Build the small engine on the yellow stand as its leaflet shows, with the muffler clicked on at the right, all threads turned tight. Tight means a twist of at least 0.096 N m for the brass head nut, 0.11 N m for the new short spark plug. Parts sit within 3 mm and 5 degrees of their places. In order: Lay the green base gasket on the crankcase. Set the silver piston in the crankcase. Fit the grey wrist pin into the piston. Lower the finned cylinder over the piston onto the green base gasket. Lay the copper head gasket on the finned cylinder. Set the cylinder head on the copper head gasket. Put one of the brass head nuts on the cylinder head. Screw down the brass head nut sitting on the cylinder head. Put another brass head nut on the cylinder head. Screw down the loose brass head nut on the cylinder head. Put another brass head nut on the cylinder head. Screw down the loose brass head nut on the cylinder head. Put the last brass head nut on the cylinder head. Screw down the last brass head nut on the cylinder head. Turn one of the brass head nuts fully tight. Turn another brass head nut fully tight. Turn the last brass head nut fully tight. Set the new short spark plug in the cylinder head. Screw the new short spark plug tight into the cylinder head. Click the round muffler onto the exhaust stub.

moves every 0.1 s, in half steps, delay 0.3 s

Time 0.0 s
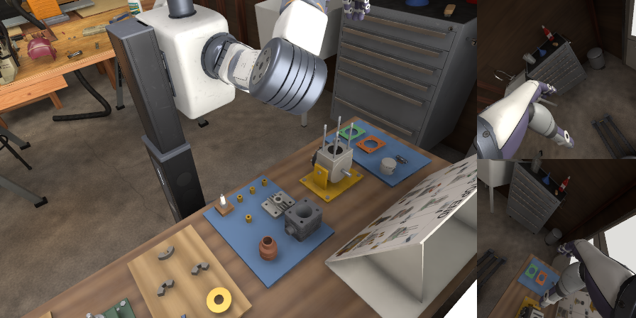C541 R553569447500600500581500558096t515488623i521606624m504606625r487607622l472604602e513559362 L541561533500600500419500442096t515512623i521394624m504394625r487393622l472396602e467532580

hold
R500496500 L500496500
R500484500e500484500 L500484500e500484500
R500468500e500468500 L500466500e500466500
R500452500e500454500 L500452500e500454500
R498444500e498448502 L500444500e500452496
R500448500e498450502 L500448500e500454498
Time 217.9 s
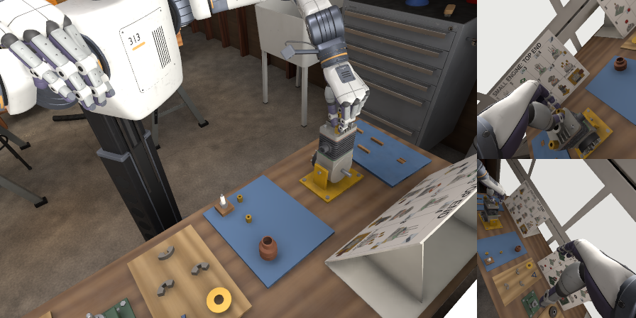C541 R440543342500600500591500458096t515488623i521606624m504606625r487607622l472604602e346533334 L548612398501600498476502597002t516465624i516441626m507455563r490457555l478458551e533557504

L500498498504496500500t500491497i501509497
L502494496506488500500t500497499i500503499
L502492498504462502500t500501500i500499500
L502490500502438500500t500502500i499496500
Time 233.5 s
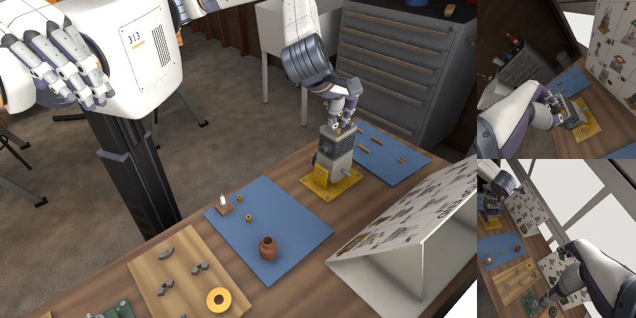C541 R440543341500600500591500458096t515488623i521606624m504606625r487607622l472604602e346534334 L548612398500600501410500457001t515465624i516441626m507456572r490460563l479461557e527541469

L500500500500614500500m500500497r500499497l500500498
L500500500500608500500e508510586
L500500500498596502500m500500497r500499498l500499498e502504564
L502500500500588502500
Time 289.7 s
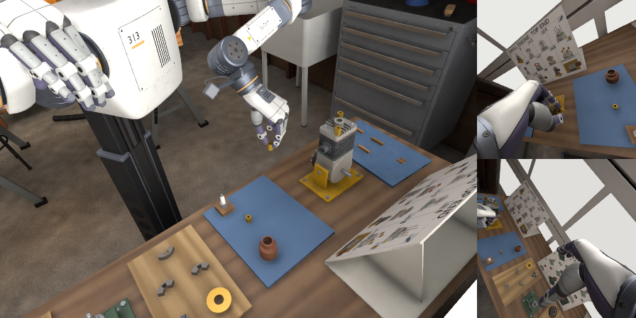C541 R440543341500600500591500458096t515488623i521606624m504606625r487607622l472604602e346533334 L513613398500600500416500555002t515466624i516442626m506455563r490458556l478458551e533556485

L597490525500518500500
L587498522500516500500e497504556
L570500518500512500500e495498538
L544500511500508500500
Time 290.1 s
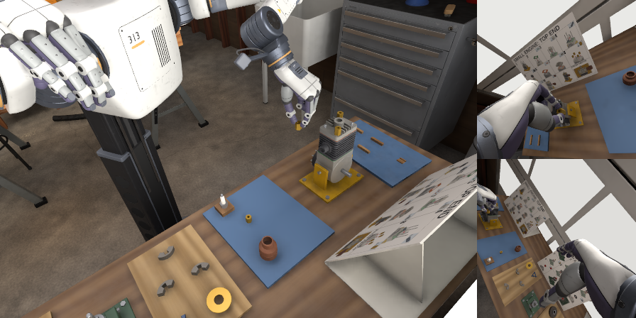C541 R440543342500600500591500458096t515488623i521606624m504606625r487607622l472604602e346533334 L533608403500600500424500565002t515466624i516442626m506455563r490457556l478458551e533554501

L520500505
hold
hold
hold
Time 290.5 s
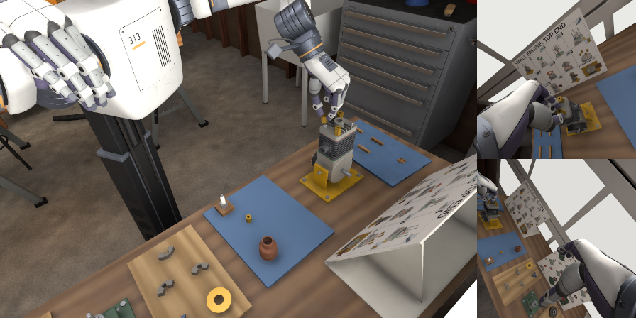C541 R440543342500600500591500458096t515488623i521606624m504606625r487607622l472604602e346534334 L543608406499600500428500569002t515466624i516442626m506455563r490457556l478458551e533554507

hold
Lt502489496
L498502500
hold
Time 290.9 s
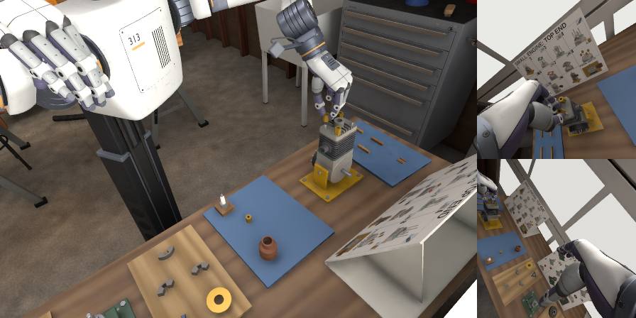C541 R440543341500600500591500458096t515488623i521606624m504606625r487607622l472604602e346533334 L543608406500600500428500569002t515466624i516442626m506455563r490457556l478458551e533554506

hold
hold
L498508500500500498500
L498518500
L498520500500500498500
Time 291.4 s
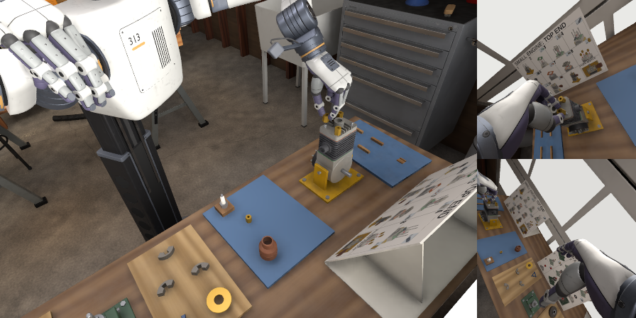C541 R440543341500600500591500458096t515488623i521606624m504606625r487607622l472604602e346534334 L543608406500600500428500569002t516466624i516442626m506455563r490457556l478458551e533554506

L498514500
L498508500
hold
hold
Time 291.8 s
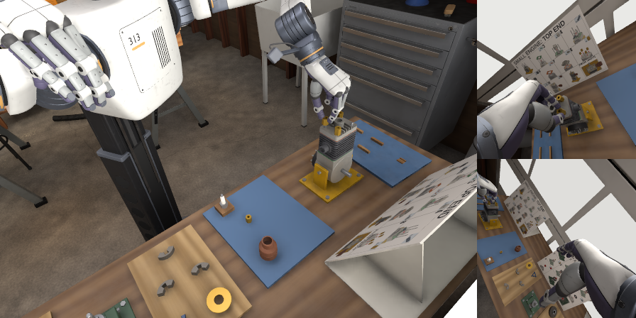C541 R440543341500600500591500458096t515488623i521606624m504606625r487607622l472604602e346534334 L542611406501600500428501569002t516466624i516442626m506455563r490457556l478458551e533556506

hold
L498500500500540500500
L498502500500578500500e493496538
L500500500500592500500
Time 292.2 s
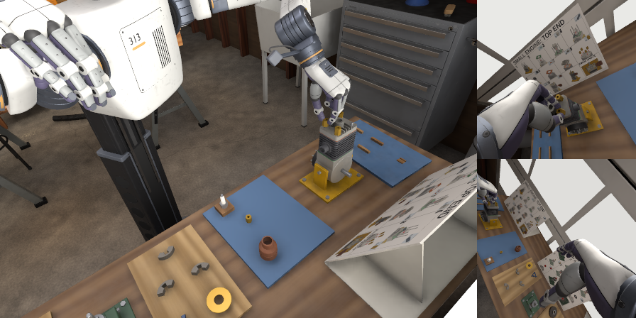C541 R440543341500600500591500458096t515488623i521606624m504606625r487607622l472604602e346534334 L542612406501600500429501570002t515465624i516441626m506455563r490457556l478458551e533556506

L500500500500586500500t503490498
L500500498500582502500
L500500498500582500500
L498500498500584500500e505558472
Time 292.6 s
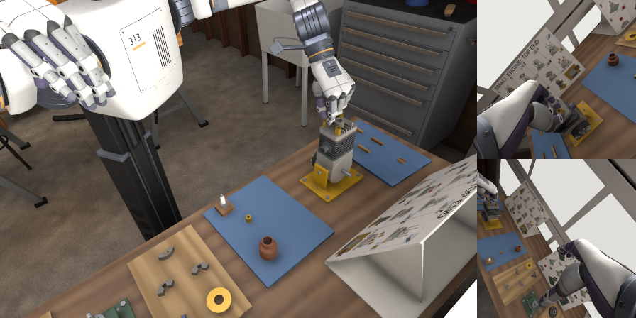C541 R440543342500600500591500458096t515488623i521606624m504606625r487607622l472604602e346534334 L543612406501600500483500599002t516465624i516441626m506455563r490457556l478458551e532557512

L498500500500590500500
L498502500500600502500
L498500498500606500500
L498500498500604500500
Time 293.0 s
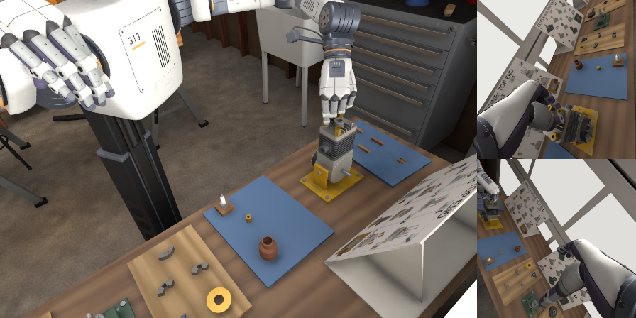C541 R440543342500600500591500458096t515488623i521606624m504606625r487607622l472604602e346533334 L543612406501600500543500590002t517466624i516442626m506455563r490457556l478458551e533566506

L498500500500572500500
L498500500500532500500t500489496
hold
hold
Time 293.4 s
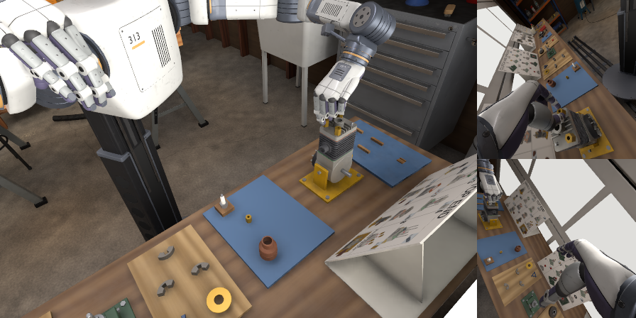C541 R440543341500600500591500458096t515488623i521606624m504606625r487607622l472604602e346533334 L542612405499600499585501553003t517466625i516442625m506455563r490457556l478458551e533570489

L500498500502496498500t499490497i501509497
L500496500502486498500t500496499i500504499e502490514
L500492500502448500500t501501500i500499500
L500490502500410500500t501503500i500497500
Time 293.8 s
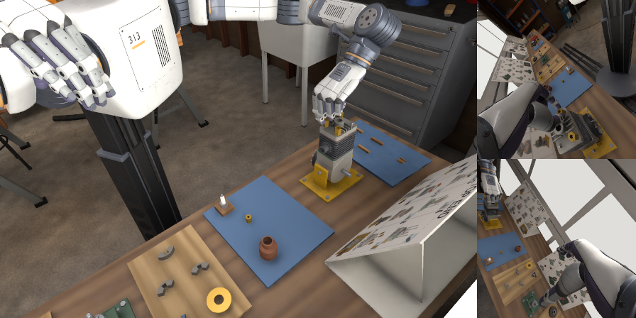C541 R440543341500600500591500458096t515488623i521606624m504606625r487607622l472604602e346533334 L542612406500600500586500552003t516466624i516442625m506455563r490457556l478458551e533570488

L500490502500394500500t501503500i500496500e498484592
L500494504500396500500e494462584
L500496500498402500500t499501500i499497500m500500502r500502502l500501501
L500498498498410500500m500499504r500502506l501502505e493454544
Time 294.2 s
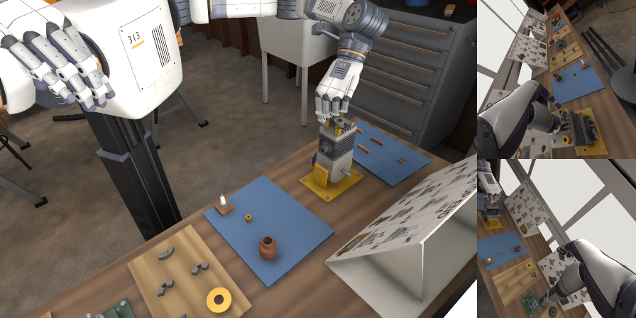C541 R440543342500600500591500458096t515488623i521606624m504606625r487607622l472604602e346533334 L542610406500600501541499591008t517470624i516439625m506455563r490457556l478458551e533567502

L500500498500414500500m500501504r500501505l500502504
L500500500500416500500t499500500m500501508r500500503l501502504e498486512
Re500502500 L498500502500416500500r500500502l501502503e502532494
Re500502498 L500504502500410500500m500500505r500500502l501501503e505560476
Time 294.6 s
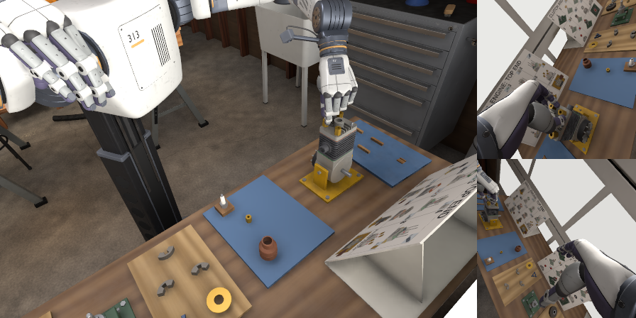C541 R440543341500600500591500458096t515488623i521606624m504606625r487607622l472604602e346533334 L543610406500600501480499598010t516470624i515436626m506456567r490459561l478460555e532558511

L502504498500398500500r500500502
L502508498500400498500m500500501r500500502
L500504498500436498500m500500501r500500502l500500501
Lr500500502
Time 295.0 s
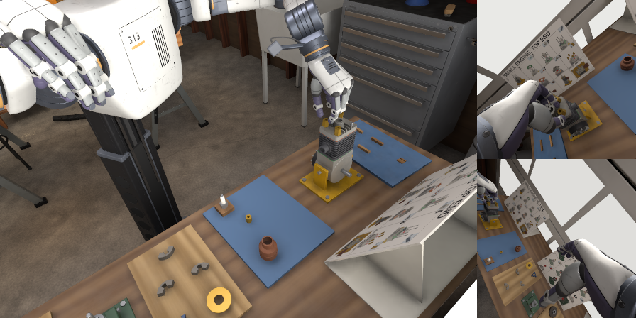C541 R440543342500600500591500458096t515488623i521606624m504606625r487607622l472604602e346534334 L542610406499600500424500565009t516471624i515436625m507456573r490459563l479462558e533566507

L500500502r500500502l500499501
hold
hold
L500504498t499497500i500503500
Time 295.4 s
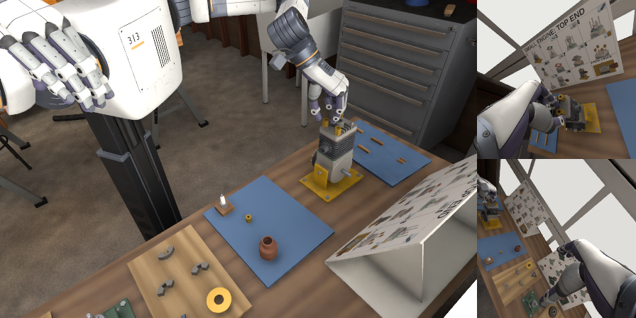C541 R440543341500600500591500458096t515488623i521606624m504606625r487607622l472604602e346534334 L542611406500600500413500550009t516471624i515436625m507456574r490460566l479461559e533566501

L500504498500502500500t500495500i501505500
L500504498t500495500i501505500
L502502500500504500500t500495500i501506500
L502502500500506500500t500498499i500503499
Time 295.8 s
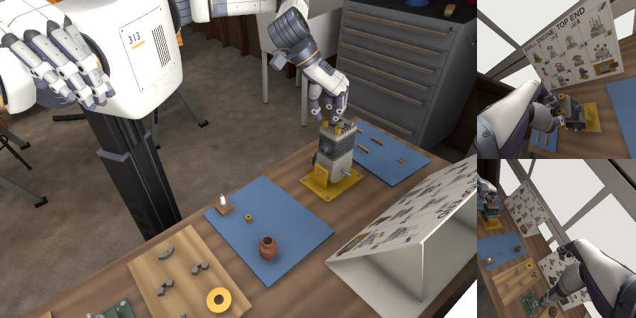C541 R440543341500600500591500458096t515488623i521606624m504606625r487607622l472604602e346534334 L542611406500600500414500550004t515467625i516439626m507456574r490460566l479461559e533566501

L500500500500514500500t500493497i501508497m500500499r500500498l500500499
L500502500502548502500t501487495i502512495m500500497r500500497l500500497
L500502500500584502500t501485495i502514495l501500497
L500500502498598500500m500500497r500500497e493492550
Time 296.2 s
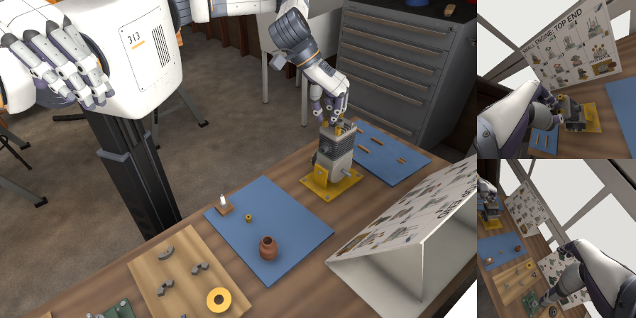C541 R440543341500600500591500458096t515488623i521606624m504606625r487607622l472604602e346534334 L542612406500600500418500557002t515466624i516441625m507456574r490460565l479461559e533567502

L502500502498594500500m500500497r500500497l501499498
L502500500500590500500t501487496m500500497r500500497l500500498
L502500498500590500500m500500497r500500497l500500498
L502500498500590500500m500500497r500500497l500500498
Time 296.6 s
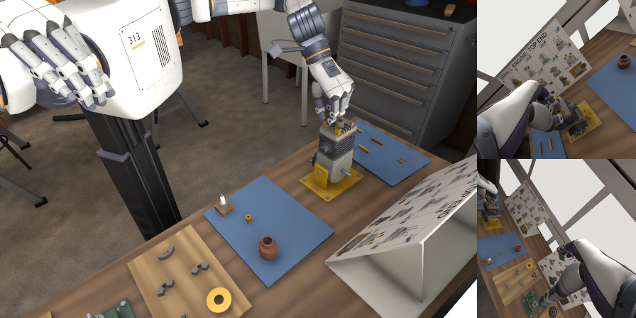C541 R440543342500600500591500458096t515488623i521606624m504606625r487607622l472604602e346534334 L542612406500600501471499596002t516465624i516441625m507456570r490460561l479460555e532566511

L502500500500594500500
L502500500500604502500m500500497r500499498l500499498
L502500500500610502500
L502500498500614502500m500500497r499499498
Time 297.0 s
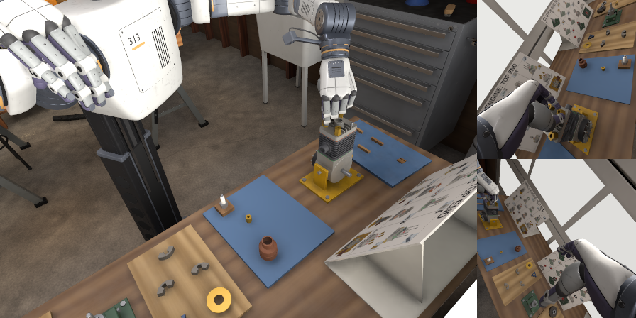C541 R440543342500600500591500458096t515488623i521606624m504606625r487607622l472604602e346534334 L542612406501600501526499596002t516466624i516442625m507456567r490460559l479460553e533570507

L500500498500588500500
L500500498500544500500m500499498r499499499l500499499
hold
hold
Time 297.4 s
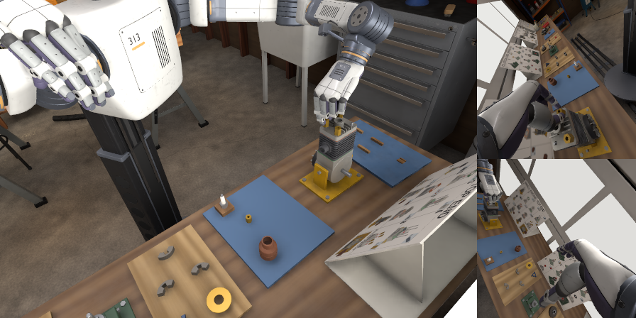C541 R440543341500600500591500458096t515488623i521606624m504606625r487607622l472604602e346534334 L542612406500600499584500555002t517466624i516442625m507456563r490459557l479459552e533573489

Lt498487496r500499499
L500498498502496500500t499494498i501506498r500499500
L500496498502486500500t500501500i500499500r500501500
L500494498502448500500t500502500i500498500r500501500e501498550
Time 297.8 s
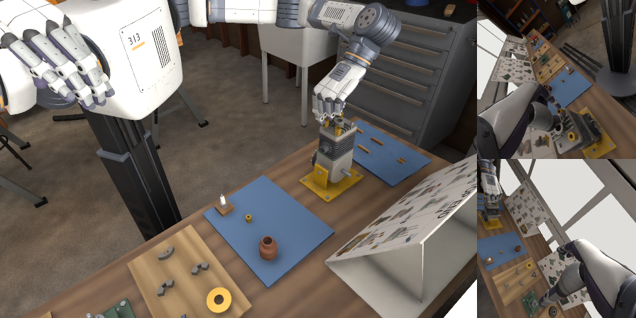C541 R440543342500600500591500458096t515488623i521606624m504606625r487607622l472604602e346534334 L542612406500600499586501550002t517466624i516442625m507455562r490458556l478458551e533573488

L500492500502410500500t500503500i499496500
L500492502502392500500
L498496504500392500500t499501500m500500502r500501502l500501502e496478582
L498496502500398500500t499501500i500499500m500502506r500501506l500501503
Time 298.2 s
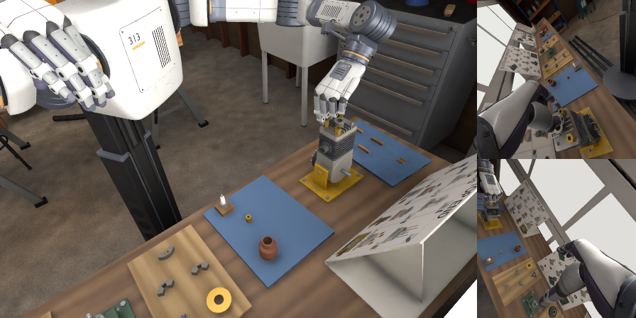C541 R440543341500600500591500458096t515488623i521606624m504606625r487607622l472604602e346534334 L543610405500600500557500582007t517469624i515439625m507455562r490459556l478458551e533572497

L498500500498406500500i500499500m500503506r500501505l501503504
L498500498498410500500t499501500m499500505l501501505e495488526
Re496494506 L498502500500406500500m499499504r500500502e498520502
L500502500500402500500t499500500m500499504r500500502l500500503e499552478
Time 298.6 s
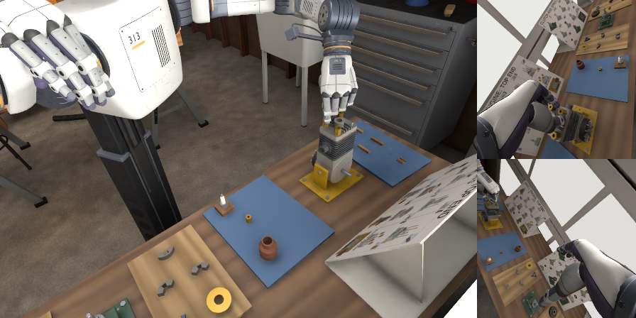C541 R440543342500600500591500458096t515488623i521606624m504606625r487607622l472604602e346534334 L542610406500600500491500600008t516470624i515436625m507457568r490460561l478461555e532567510

L500506500500396500500t499500500m500500502r500500502e501554454
L502504500500392500500m500500502r500500502l500500502
L500504498500420498500m500500502r500500502
L500504498502462498500r500500502
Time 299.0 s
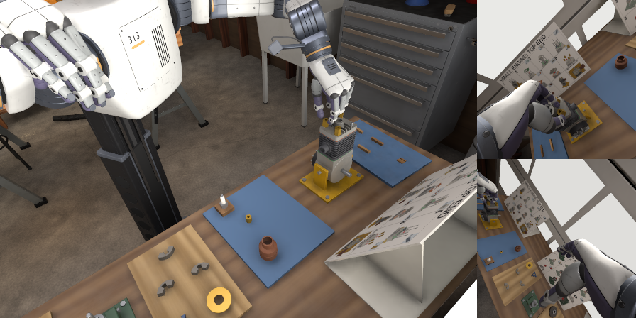C541 R440543342500600500591500458096t515488623i521606624m504606625r487607622l472604602e346533334 L542610406500600500436500577009t515470624i515436626m506456572r490460563l478461558e532574508

L500502500m500500502
hold
hold
hold
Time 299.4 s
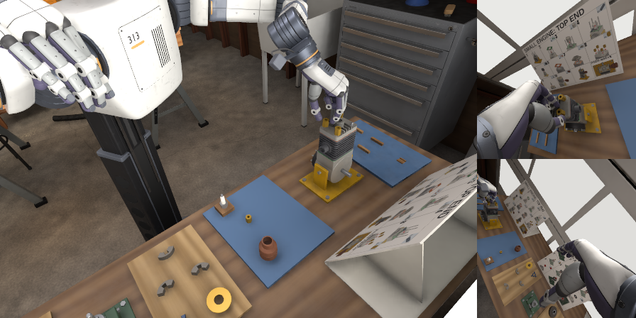C541 R440543341500600500591500458096t515488623i521606624m504606625r487607622l472604602e346533334 L542611406500600500413500550009t515470624i515436626m506456574r490460566l478461560e532576500

L500504498500502500500t500495500i500505500
hold
L500504502500502502500t500495500i501506500
L502502502500504502500t500499500i500502500
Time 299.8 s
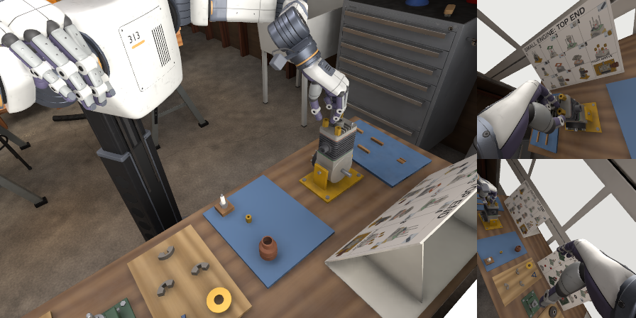C541 R440543341500600500591500458096t515488623i521606624m504606625r487607622l472604602e346533334 L542611406500600500414500550005t515468624i515438626m506456575r490460566l478461560e532576500

L502502500500506500500t500495498i501507497m500500499r500500499l501500499
L500502500500514500500t501490496i502512495m500500497r500500497l501500497
L500502500500550500500t501486495i503514495
L500500500500588500500i502513496m500500497r500500497l501500497
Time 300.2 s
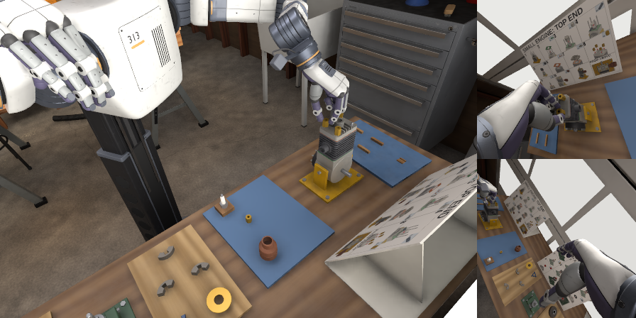C541 R440543342500600500591500458096t515488623i521606624m504606625r487607622l472604602e346533334 L542611406500600500415500552003t515467625i516441626m506456574r490460566l479461559e532576501

L500500502500604500500m500500497r500500497e495484552
L500500500498602500500m500500497l500500498
L502500500498598502500m500500497r500500497l500500498
L502500500500596502500
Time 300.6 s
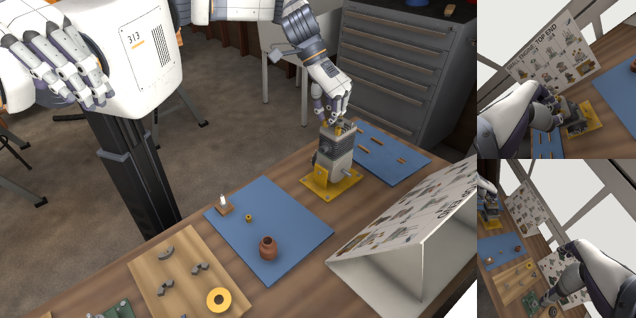C541 R440543342500600500591500458096t515488623i521606624m504606625r487607622l472604602e346533334 L542612406500600501459499591002t515465624i516441625m507456570r490460561l479460556e531575509

L502500500500598500500i502513495m500500497r500499497l500499498
L502500498500602500500
L502500498500608502500m500500497l500499498
L500500498500612502500
